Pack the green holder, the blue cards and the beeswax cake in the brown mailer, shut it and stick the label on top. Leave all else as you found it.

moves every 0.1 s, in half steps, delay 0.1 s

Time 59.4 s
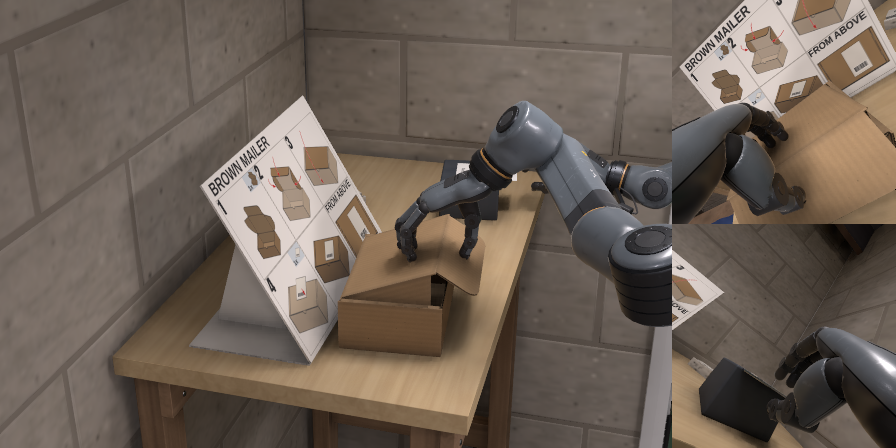C525 R591680677421548537458412523025t517527623i525567624m506568624r486568621e717641648 L539668578496600500599504483064t517487623i528408624m506406622r484411621e586633485

hold
Li499507501
Lm500508502
R496500499t500495500i500505500m500504500r500504500 L513556497t500505500i500503501m500505502r500504501
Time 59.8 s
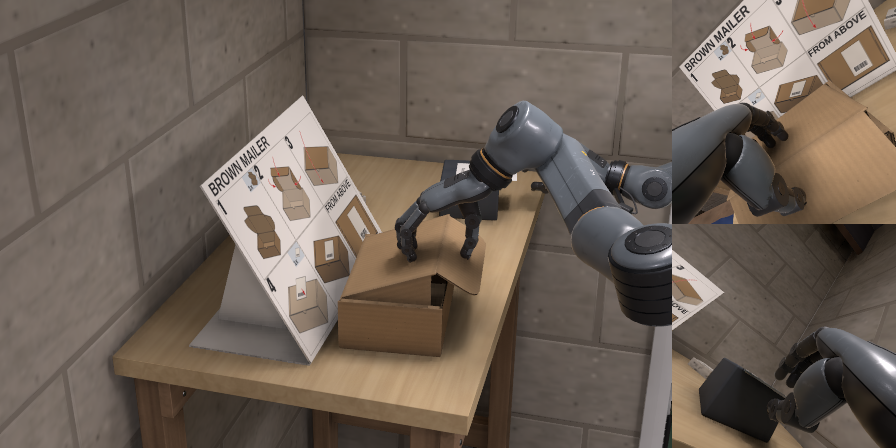C525 R591680677421548537458412523025t517527623i525567624m506568624r486568621e717641648 L539668578496600500599504483065t517488623i528408624m506405622r484411621e586633485

R502488484497496495500 L511534497t500508500r500499500e499500502
R500474467496492493500 L509506498e495486503
R483462446495484488500 L501468496t500505500m500506502r500501500
R464456433492478483500 L489430495m500507502
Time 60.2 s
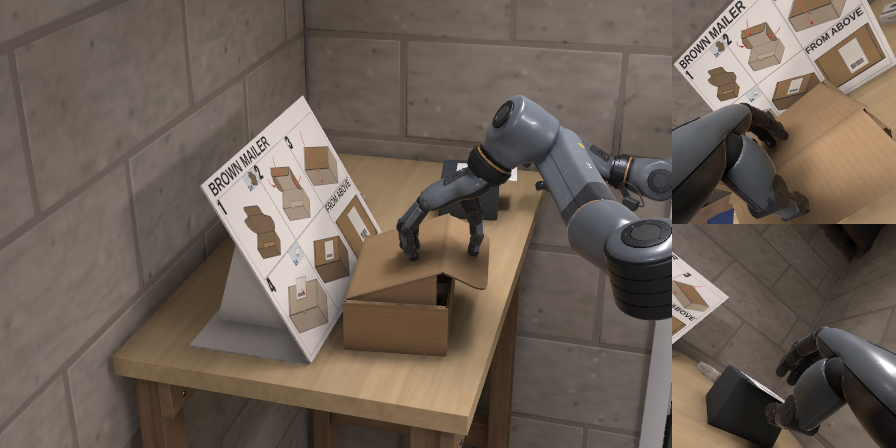C525 R590675670421553531452415522034t517522623i526572624m506572624r485572621e720636648 L540666578503600499598496483070t517495623i528409624m506408624r483410621e585630485

R453458426492476483500 L479402494m500502501
R447462424495476486500 L476402490501502496500
R444466419497478489500e468514521 L475418477502508499500m500499500
R447468416500480492500e458508528 L476444467504514501500i500499500
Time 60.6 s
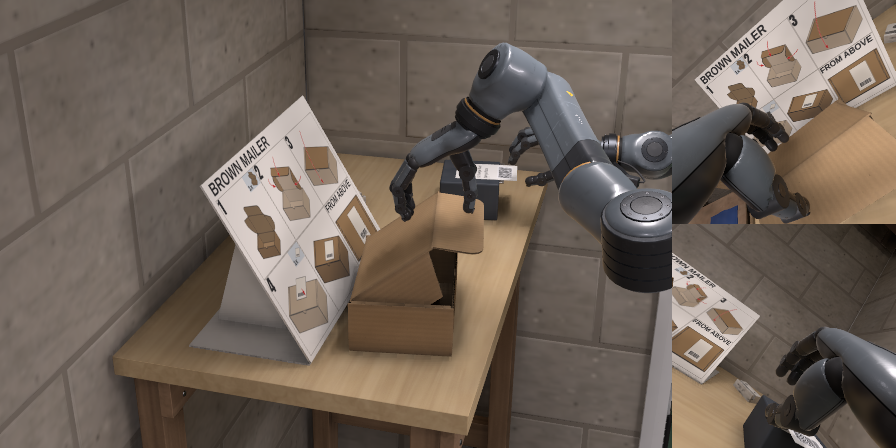C525 R579667653424563515439422517034t517522623i526572624m506572624r485572621e716636652 L535646575506600499598494480070t517497624i527411625m506410625r484410621e583622485

R453472411503486497500e449498536 L481474470507522504500
R460474407506490502500e440496538 L486494476511530507500t500496500i500504500m500503500r500504500
R467478405509496506500e436510533 L489502472512532509500t500491500i499510500m500509500r501509500
R472480402512502511500e431536519 L491504465512532509500t500488500i499512500m500512500r501512500
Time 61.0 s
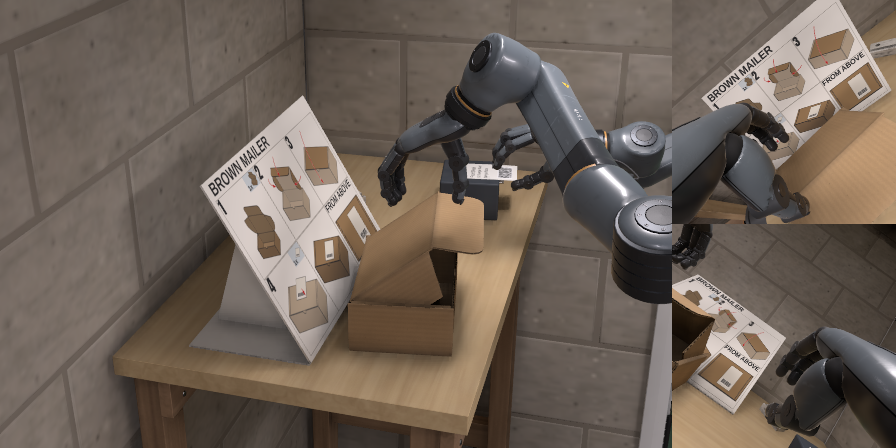C525 R570662633423562512438422509034t517522623i526572624m506572624r485572621e703637660 L532642569502600505592501461063t517493624i527414625m506413625r484414621e584623475

R476482401515506514500e430566500 L491502454514532510500t500499500i500502500m500504500r501506500
R479482399514510516500e431590480 L489502446514532510500t500494500i500503500m500501500r500505500
R481482396513510520500e430604459 L491502440513532512500t500499500i500503500m500503500
R486484395513508522500e433598448 L491502440514530510500t500496500i500505500m500505500r500503500
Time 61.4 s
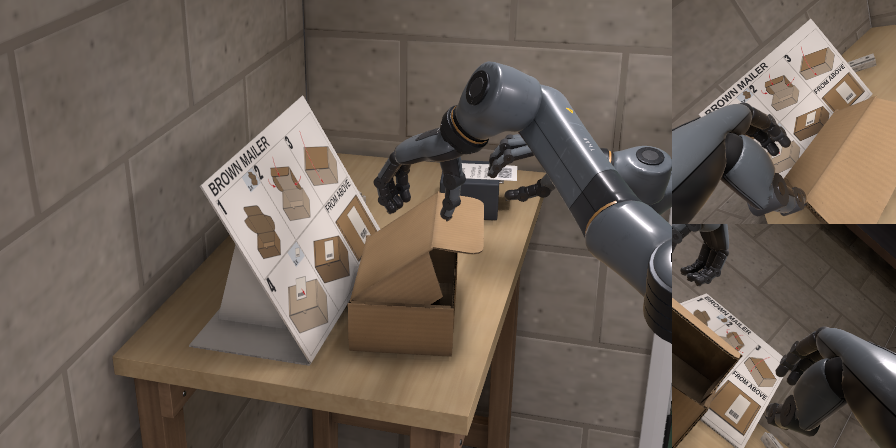C525 R566657611417550523449414504034t517522623i526572624m506572624r485572621e688655656 L529642558496599515579513441050t517486624i526421625m506419625r485422621e591627459

R489486398509504521500e438584445 L493504440514530508500t500501500i500501500m500502500r500502500
R490484402507498522500 L495506441516532510500t500492499i500504499m500502499
R492486413503494521500 L498512444516530510500t500498500i500501500m500502500
R494488428502490517500 L501516449516530508500t500496500i500503500m500502500
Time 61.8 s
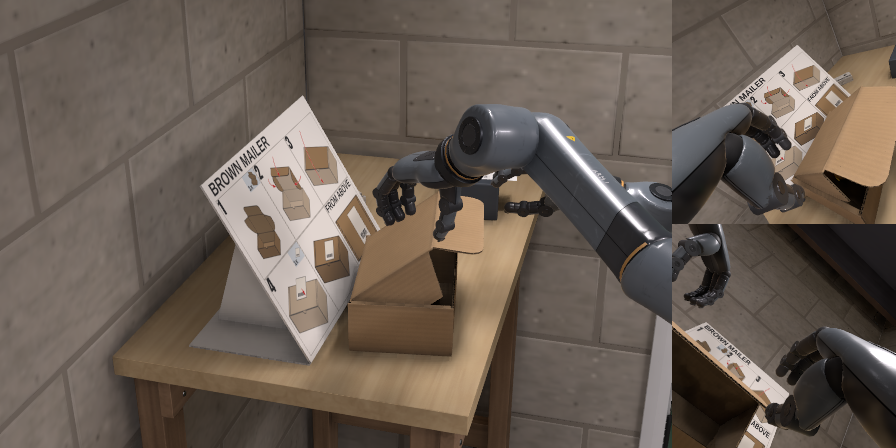C525 R563653591410535526464407500034t517522623i526572624m506572624r485572621e676670644 L528644546493596528563526426041t517482623i526425624m506423624r485424621e599630446

R496490445500488515500 L505522456516530508500t500490499i500506500m500504500
R498494460499488510500 L511532466518530509500t499500500i500499500m500501500
R499498479 L518544480518528509500t500503500i500498500m500499500
L523556490520528509500
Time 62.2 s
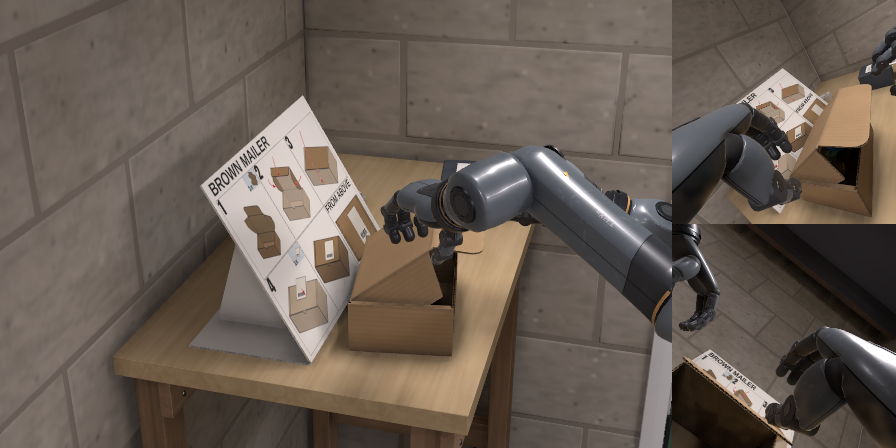C525 R563652581406528520471404497034t517522623i526572624m506572624r485572621e672672641 L530650539494591542543540419038t517480623i526425624m506425625r485424621e607636440

L525562500521528507500m500499500
L524566504521528507500t500501500
L518560501519530505500
L511556497518530503500
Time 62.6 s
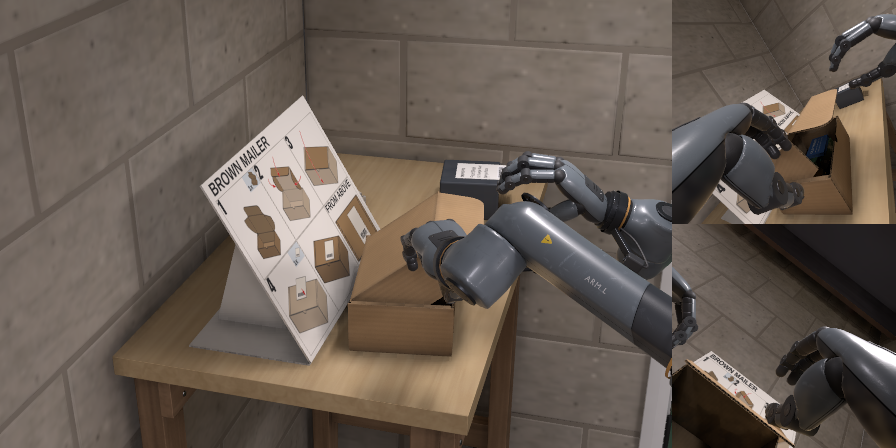C525 R563652581406528520471404497034t517522623i526572624m506572624r485572621e672672641 L535663540499583556523555420042t517482623i526425624m506424625r485424621e612648443

L503546497518526503500
R500500500499500502500 L502544499515520500500e491524533
L503540505511514499500
L503534511506510500500
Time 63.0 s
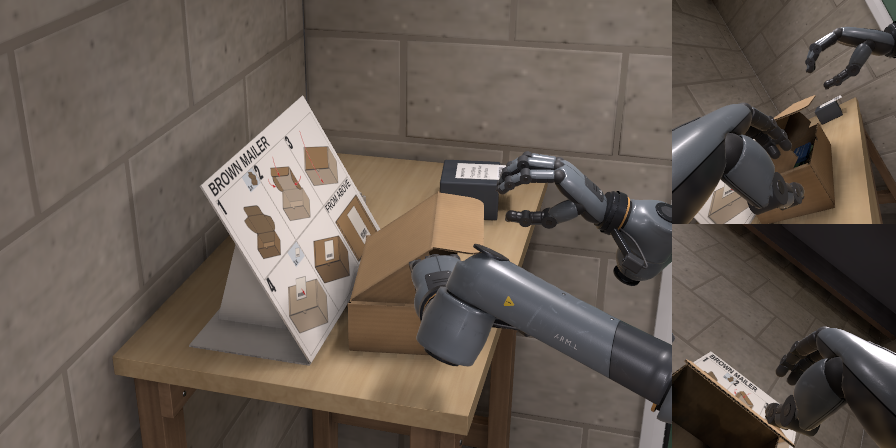C525 R563652581406527520472404498034t517522623i526572624m506572624r485572621e672672641 L536672540508576565511564424042t517482623i526425624m506424625r485424621e611654450

L502520509
L501506504
hold
hold
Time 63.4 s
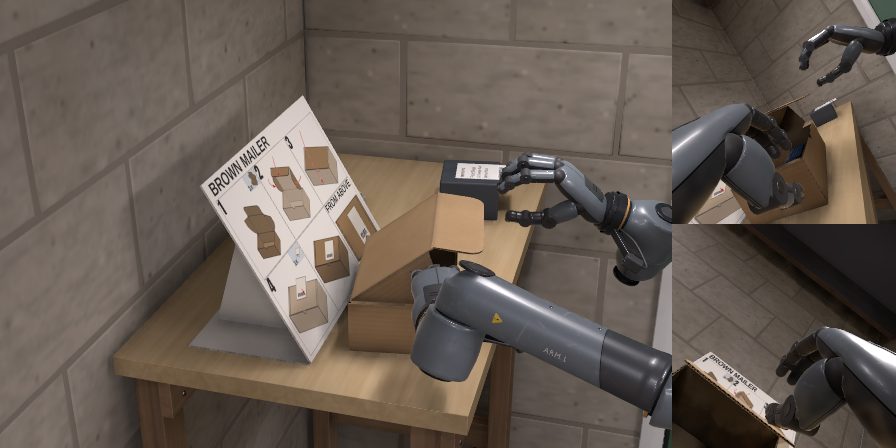C525 R563652581406527520472404497034t517522623i526572624m506572624r485572621e672672641 L537675541509575565509565424042t517482623i526425624m506424625r485424621e610655452

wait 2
R502498501
R504498499
R504498499
hold
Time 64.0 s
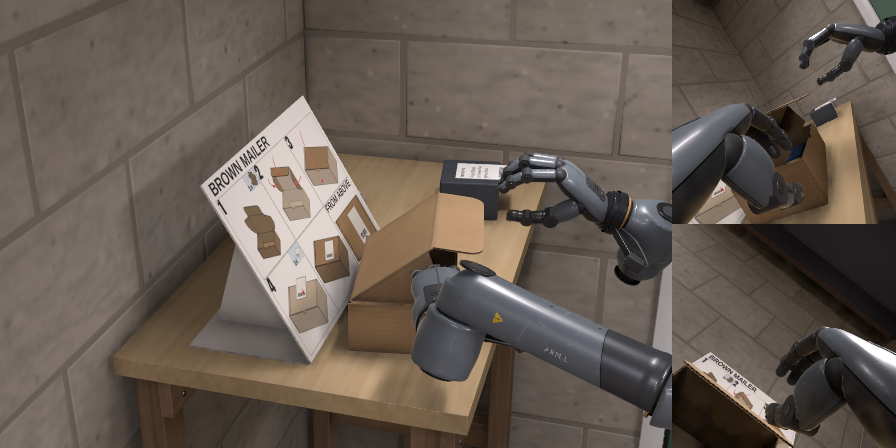C525 R563651581406527520472404497034t517522623i526572624m506572624r485572621e672672641 L537675541509575565509564424042t517482623i526425624m506424625r485424621e610655452

hold
R500502500i500501500
R499510504500498500500t500502500i500499500 L503502505
R498520508500496500500t500507499i500497500m500498500r500498500 L505504512500502500500
R499528512500494500500t499500500i500501500m500500501 L506506518
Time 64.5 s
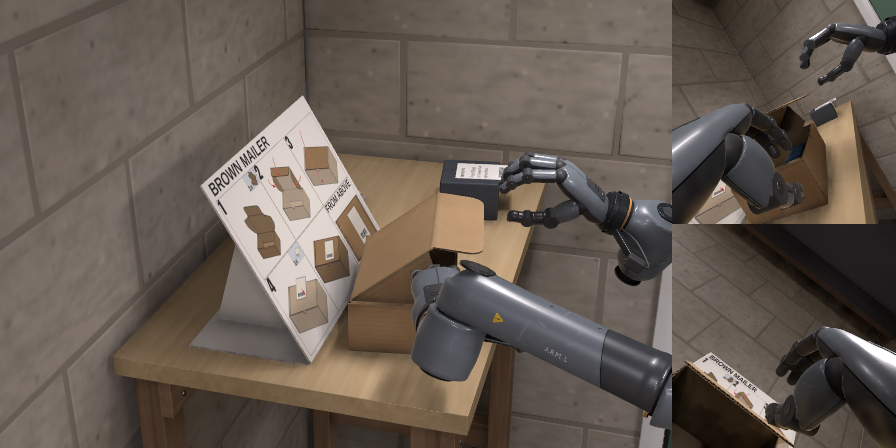C525 R563653581406527519472404497033t517523623i526572624m506572624r485572621e672671643 L537675542509575565509564424042t517482623i526425624m506424625r485424621e610656452

R498532514500494500500t500505500i500498500m500498500r500497500 L505506520499502502500
R493530513500494500500t500499501m500498500r500499500 L508506518499502502500
R487524509500494500500t500502500i500498500m500498499r500497500 L508506517499504502500
R480512507t501508498i500495499m500496499 L505510512
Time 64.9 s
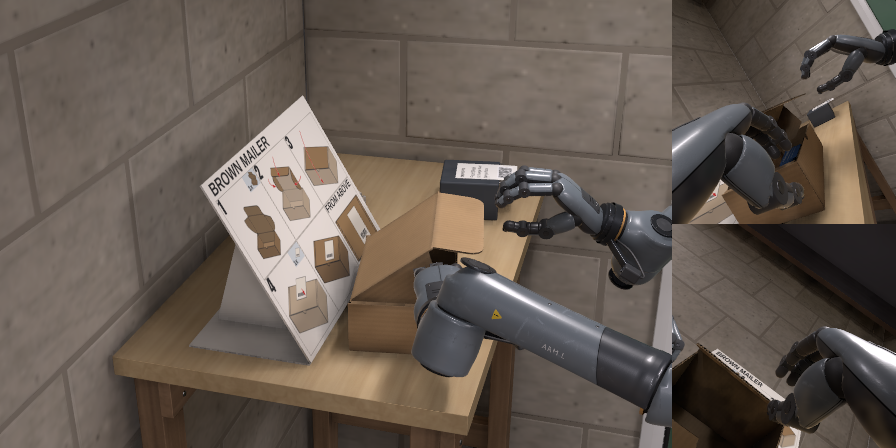C525 R562659584405527515472404496027t517526623i526570624m506570624r485570621e673668646 L538677546510576565507564424041t517482623i526425624m506424625r485424621e610656454

R471502507t500503500i500497500m500496500r500496500 L502512507
R467496506i500497501m500496501 L501512502
R468494504t499500501i500496501m500496501r500496500 L501512502
R472496503t500502500m500495500r500496500 L502512501
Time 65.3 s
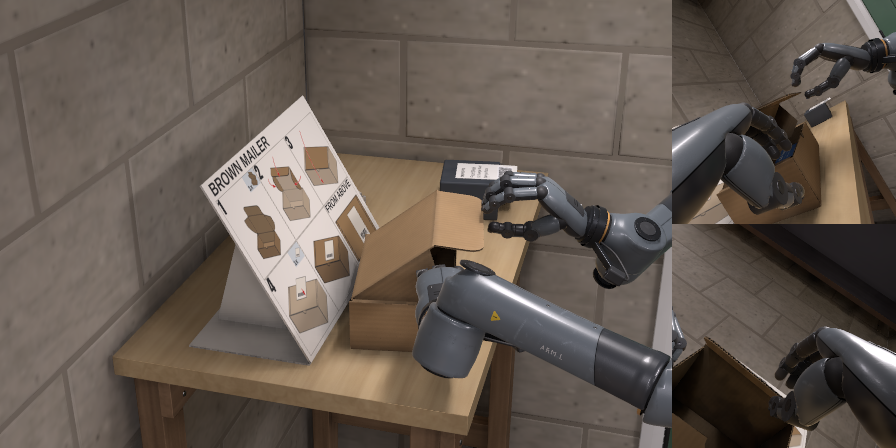C525 R556659585405527514472404496020t517529623i525566625m506565625r486566621e668668646 L539679547510576565506564424041t517482623i526425624m506424624r485424621e610657455

R476496504t500503501i499494500m500494500r500496500 L500510500
R487498503t500503501i499494500m500494500r500496500 L500506500
Rt500504500i499494500m500495500r500496500 L499504502
Rt500506500i499494500m500494500r500496500
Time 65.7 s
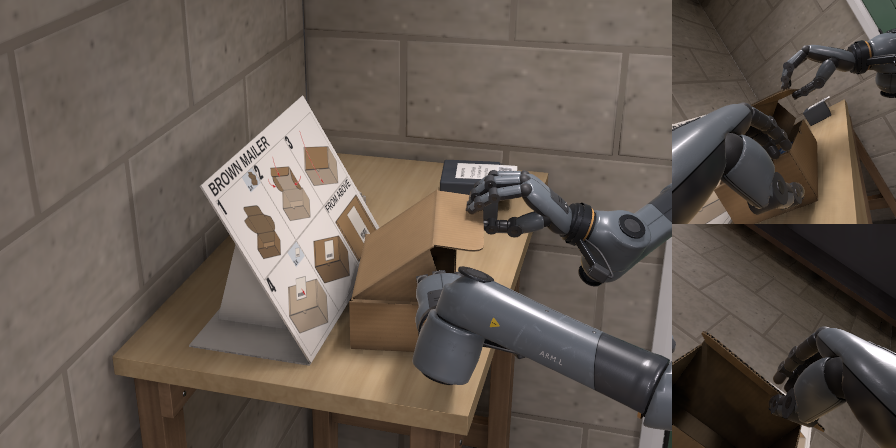C525 R552659586405527514472404496010t517532624i525559625m506559625r486561621e666669645 L539681547510576565506564424041t517482623i526425624m506424624r485424621e610658455

Rt500506500i499494500m500494500r500496500 L499504502
Rt500505500i499494500m500495500r500496500 Lm500499501
Rt500504498i500496498m500499499r501494500
Rt501512495i499493496m500497497r501492500
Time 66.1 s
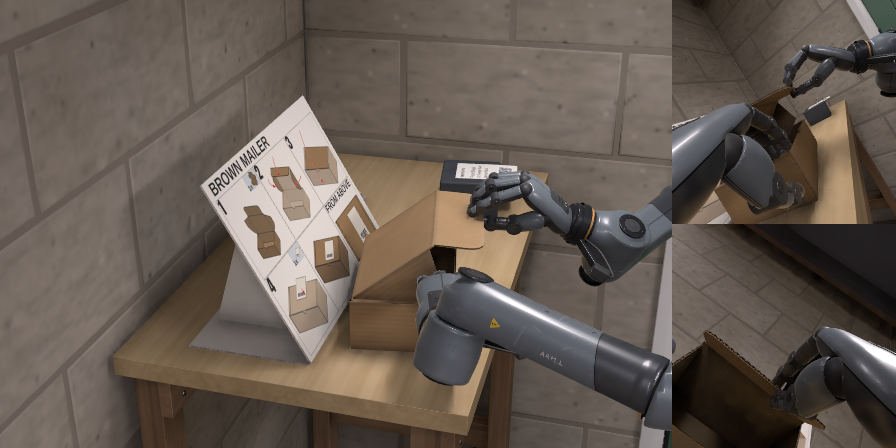C525 R552659586405527514472404496002t517536625i524555626m506554626r487556621e666669645 L539681547510576565506565424042t517482623i526425624m506424624r485424621e610658456

Rt502519492i499490495m500496497
Rt502520492i499488495m500495497
Rt502518493r500497498
Rr500496498
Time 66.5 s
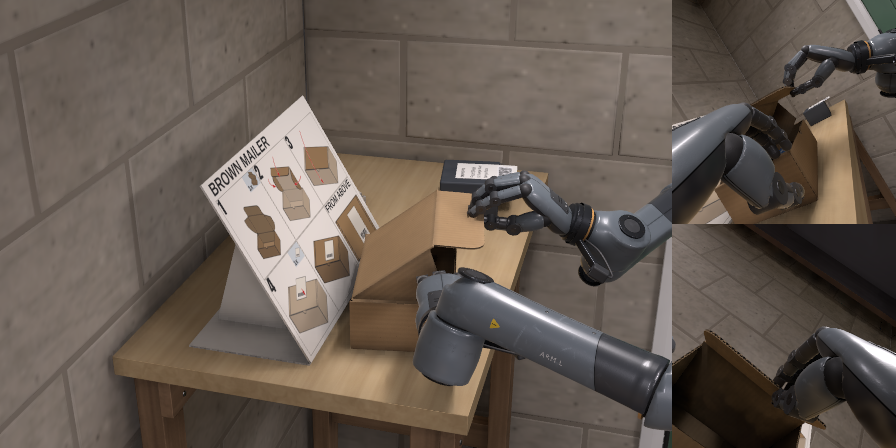C525 R552659586405527514472404496000t517538623i524554625m506553624r487551621e666669645 L539681547510575565506565424042t517482623i526425624m506424624r485424621e610658456

Rt503518493
Rr500497499 Lm500500501
L499500502
L499494502
L503492505499494502500
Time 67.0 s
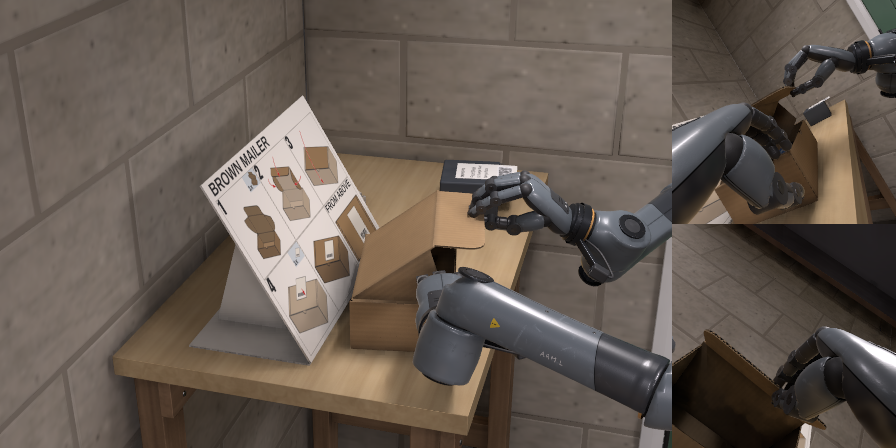C525 R552659586405527514472404496000t517538623i524554625m506553624r487550621e666669645 L539680547510576565506564424041t517482623i526425624m506425625r485424621e610658455

L505494512498484506500
L507500514497478510500e525504474
L505504512500482508500m500498500e523502477
L504508509501488504500
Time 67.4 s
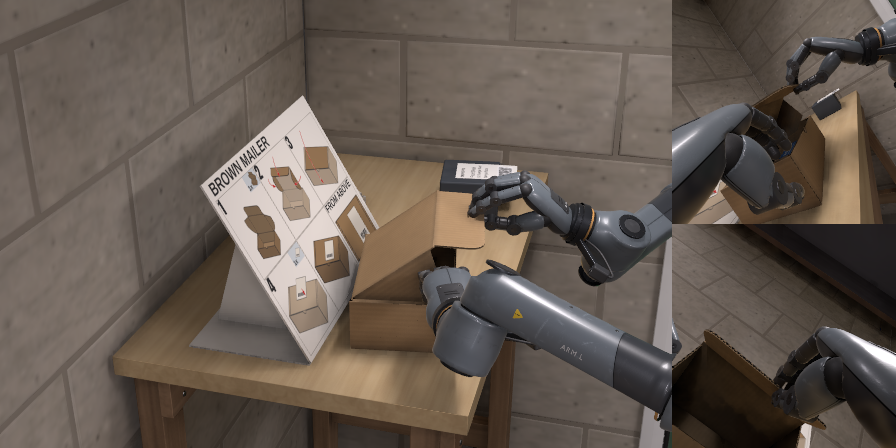C525 R552659586405527514472404496000t517538623i524554625m506553624r487550621e666669645 L540680549498576565512564424041t517482623i526425624m506425625r485424621e615659451

L501512504
L499510502
Lm500499499
hold
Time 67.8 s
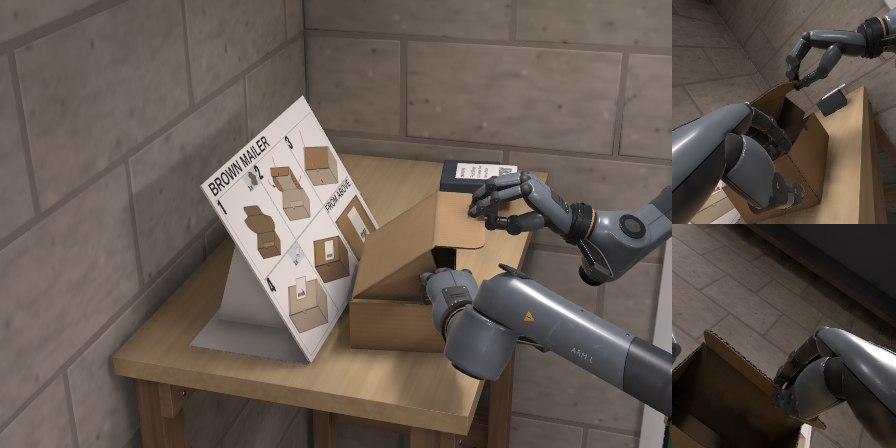C525 R552659586405527514472404496000t517538623i524554625m506553624r487550621e666669645 L540681550495576565514565425042t517482623i526425624m506423624r485424621e616659451

hold
Rt503521492i499487494m500495498r500496498 L499508502
R498500501t504523491i499485494r500495498 L500512500
R491490502t504524490m500494498 L500512500m500501501
R483478502501498498500
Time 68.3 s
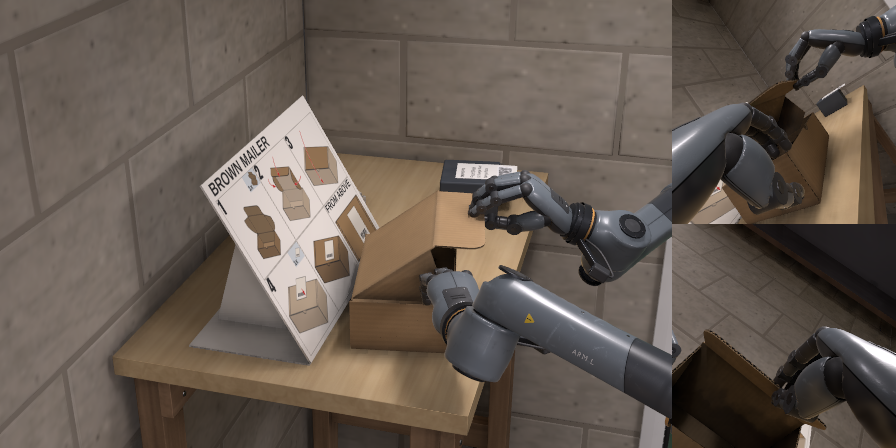C525 R552658586405527514472404495000t517538623i524554625m506553624r487550621e666669645 L540681550495576565513565426043t517482623i526424624m506422624r485423621e616660451

R470464505i499485493e476496504 Lr500502500
R464456505499498496500e470496503 L499510502m500503500
R455452505499498489500 Lr500502500
R455456507498500485500 Lm500503500
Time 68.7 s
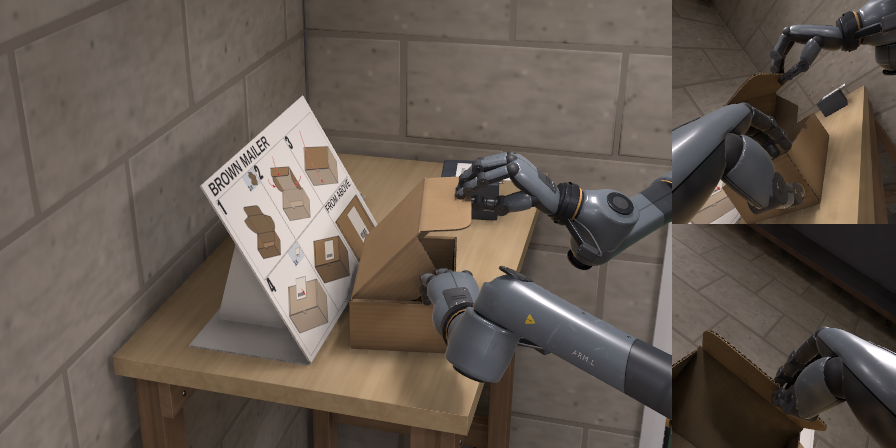C525 R545649587406531512468405495000t517538623i524553625m506552624r487550621e660668645 L540681550495575565513566426043t517482623i526424624m506422625r485423621e616660451

R452458508496500483500 Lm500504500r500503500
R449460507497500481500e449494491
R444464508497500479500e441486495
R442468508497500479500e436480498 Lm500504500
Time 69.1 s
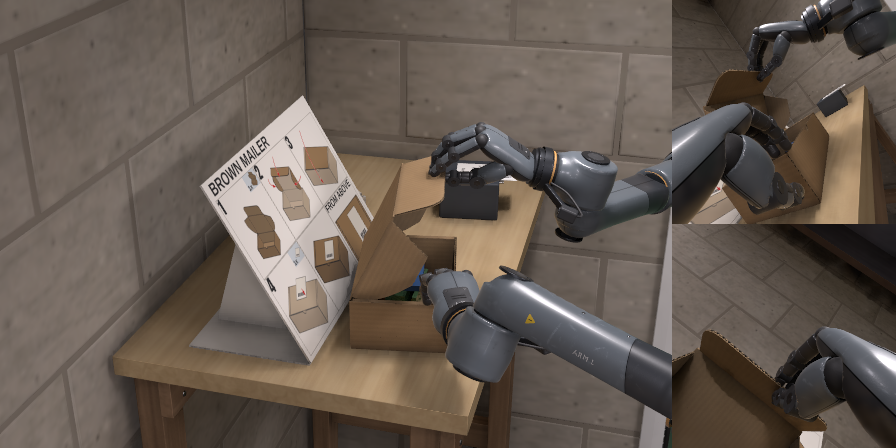C525 R534640588411544512455411497000t517539623i524553625m506553624r487550621e650667643 L540681550494575565513566426042t517482623i526424624m506423625r485424621e616660451

R440474507495500478500t504523490r500494497e435474498
R438476509496500476500
R436480508498500477500 Lm500504500
R436486508497500479500
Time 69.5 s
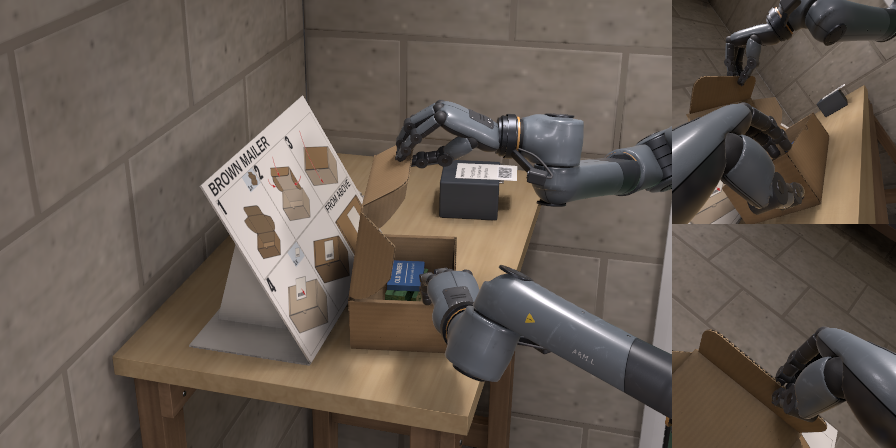C525 R522635590420559511441419499000t517539623i524553625m506553624r487550621e636660642 L540681550494575565513566426042t517482623i526424624m506423625r485424621e616660451

R433490510495500478500
R433494510495500478500 Lm500505500
R434500508497502479500e447460488
R442506508498502483500
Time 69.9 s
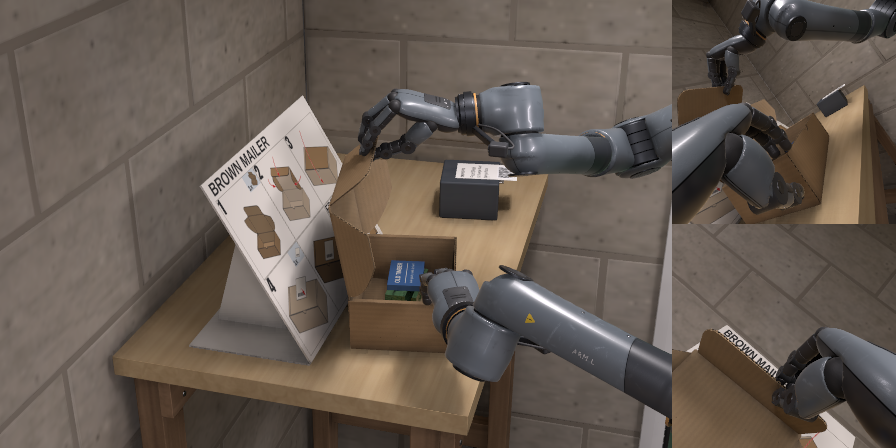C525 R508633592430571509429430501000t517539623i524553625m506553624r487550621e623653640 L540681550495575565513566426042t517482623i526424624m506423625r485424621e616660451

R468512504499500498500
R494518500500500516500
R515522498503500530500
R524524496503500536500
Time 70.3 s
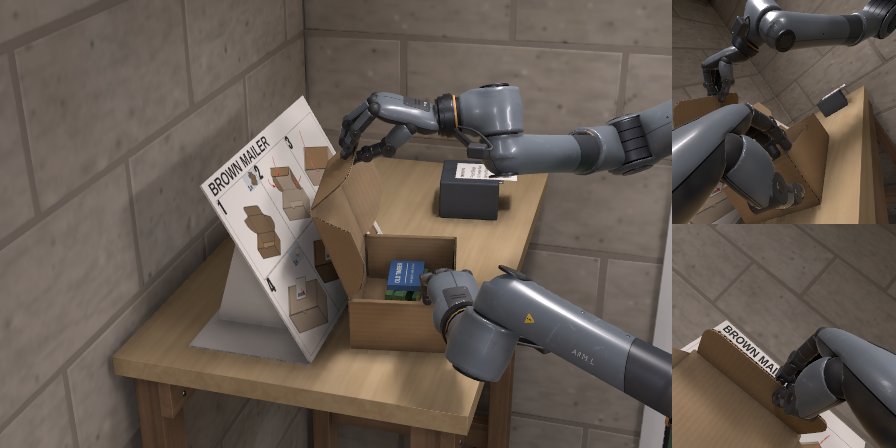C525 R506636592425565510434424500000t517539623i524554625m506553624r487550621e625655638 L540681550495575566513566426042t517482623i526424624m506424625r485424621e616660451

R528530495505500538500 Lr500502501
R530532495505500538500e555554485 Lm500505499
R530536495503500536500e552544489
R528540497504500532500t503517494i499489496m500496498r500495497e546534491 Lr500502500
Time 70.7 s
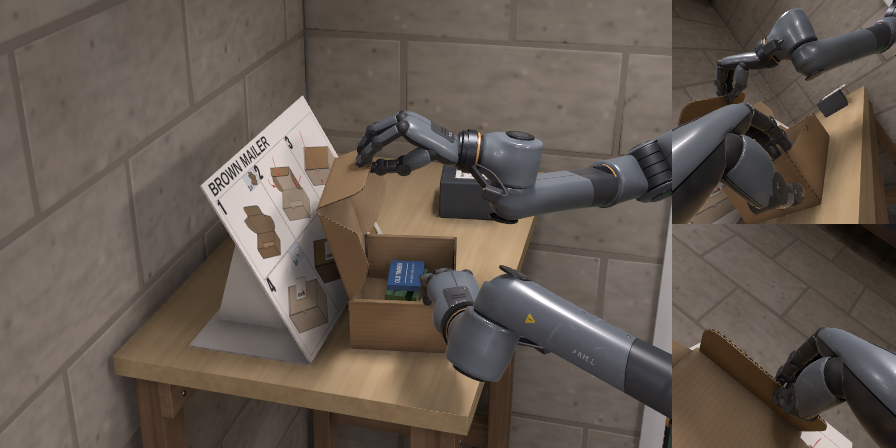C525 R512640591410542512457410497000t517539623i524554625m506553625r487550621e636666636 L540681550494575566513566426042t517482623i526424624m506424625r485424622e616660451

R521540497503498519500t501506498i500496498m500498499r500498499e534522496
R515538498t500500499i500501500m500501500r500501500e525512500
R511536499499500498500t500500499m500501500r500502500e518506501 Lm500505499r500502499
R508538500498500493500r500501500e516506500 Lr500501499
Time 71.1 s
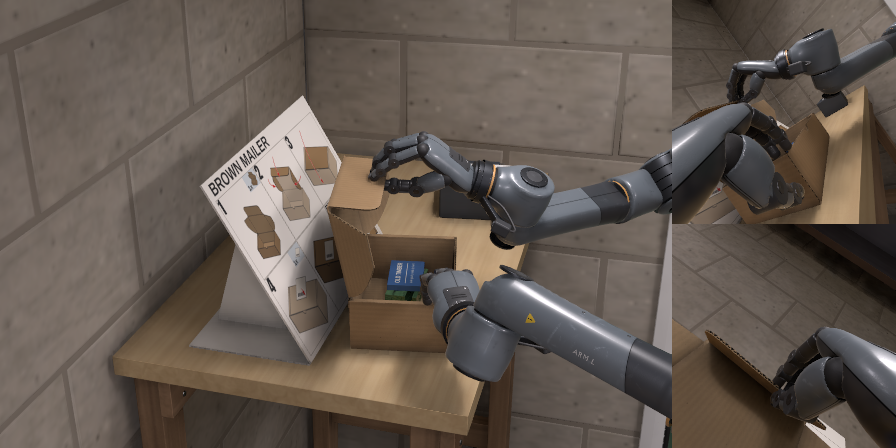C525 R516647591407534513465406496004t517535623i524557625m506556625r487552621e641669635 L540681550494575566513566426042t517482623i526424624m506424625r485424621e616660451

R504538501497498487500t500502499i500499499r500501500 Lm500505499
R502536501497500479500t500500499i500501499m500500499r500503500
R504522501496500474500t500494499i501508498m500507498r499508499
R510502501495500470500t500490500i501513499m500511498r499513500
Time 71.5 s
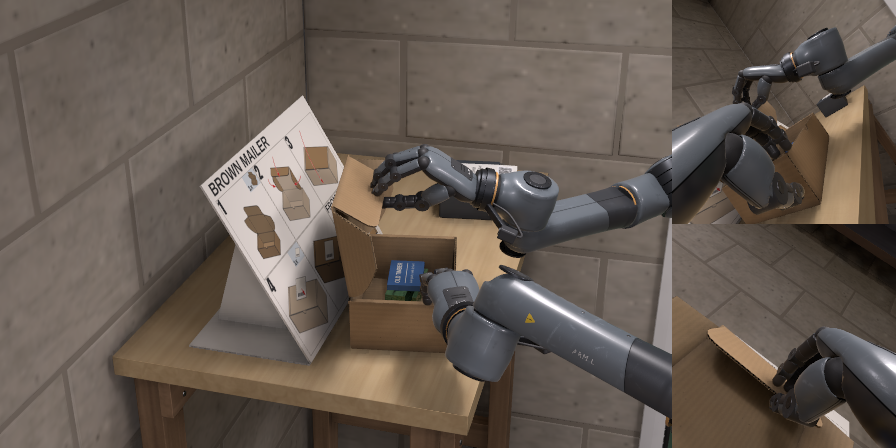C525 R517652591412546512454411498011t517533623i525559624m506562626r487555621e644671635 L540681550495575566513566426042t517482623i526424624m506424624r485424621e616660451

R516476502496500468500t500491500i501510500m500510497
R519458499495500464500t500496501i501506501m500506498r499509501
R521450497495500462500m500500499
R522448495495500462500m500498501e452454527
